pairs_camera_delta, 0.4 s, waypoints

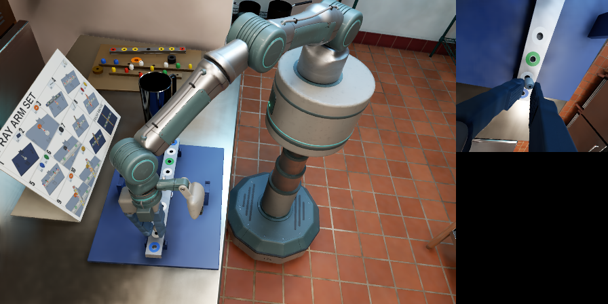R -175 198 855, 6 72 69, 100 -3 -6, 15. Base. Camera 1777, 10 -64 -76

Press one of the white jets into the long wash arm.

position x=-3 y=+5 z=+3 rotation rx=-0.1 ry=+4.0 rz=-3.4 grip=-5
